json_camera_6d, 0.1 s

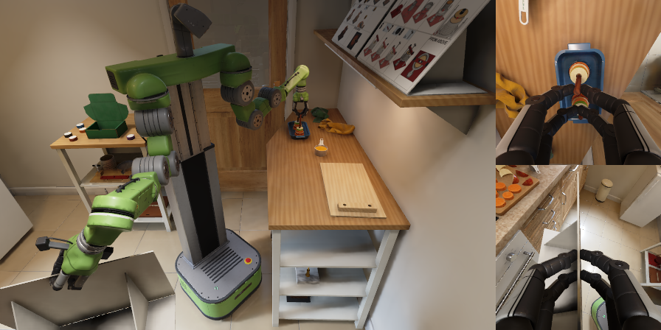R -429 264 618, -65 66 38, -29 -67 68, 0, tips 18 -5 145, 18 8 146, -18 8 146, -18 -5 146. L 326 -314 1650, 8 83 55, -99 1 13, 5, tips 19 9 146, 18 -12 147, -18 -5 145, -18 5 145. Base. Camera 1662, -5 -83 -55
{"right": {"position": [-0.429, 0.264, 0.618], "rotation": [-0.704, -0.334, -0.627, -0.290, -0.672, 0.682], "gripper": 0.000, "thumb": [0.018, -0.005, 0.145], "index": [0.018, 0.008, 0.146], "middle": [-0.018, 0.008, 0.146], "ring": [-0.018, -0.005, 0.146]}, "left": {"position": [0.326, -0.314, 1.650], "rotation": [-0.103, 0.553, -0.827, -0.991, 0.009, 0.130], "gripper": 0.005, "thumb": [0.019, 0.009, 0.146], "index": [0.018, -0.012, 0.147], "middle": [-0.018, -0.005, 0.145], "ring": [-0.018, 0.005, 0.145]}, "base": [0.000, 0.000, 0.000]}

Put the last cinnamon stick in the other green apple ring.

{"right": {"position": [-0.429, 0.263, 0.618], "rotation": [-0.703, -0.334, -0.628, -0.289, -0.672, 0.681], "gripper": 0.000, "thumb": [0.019, 0.009, 0.138], "index": [0.018, -0.014, 0.134], "middle": [-0.018, -0.015, 0.133], "ring": [-0.018, 0.014, 0.136]}, "left": {"position": [0.326, -0.307, 1.655], "rotation": [-0.106, 0.551, -0.828, -0.991, 0.009, 0.133], "gripper": 0.000, "thumb": [0.019, -0.005, 0.140], "index": [0.018, 0.010, 0.136], "middle": [-0.018, 0.011, 0.137], "ring": [-0.018, -0.012, 0.136]}, "base": [0.000, 0.000, 0.000]}
